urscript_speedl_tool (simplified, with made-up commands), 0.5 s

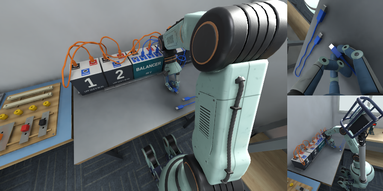R 188 427 366, 28 80 -53, -37 60 71, 21, tips 0 28 102, 17 5 150, -10 1 147. Base. Camera 448, 0 81 59, 100 0 0

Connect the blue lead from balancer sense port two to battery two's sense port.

speedl(in_tool([0.134, -0.047, -0.075, -0.49, -0.01, -0.05]), a=5)
rq_move(245)
set_thumb([0.000, 0.000, 0.000])
set_index([0.000, 0.000, 0.000])
set_middle([0.000, 0.000, 0.000])
set_base([0.000, 0.000, 0.000])
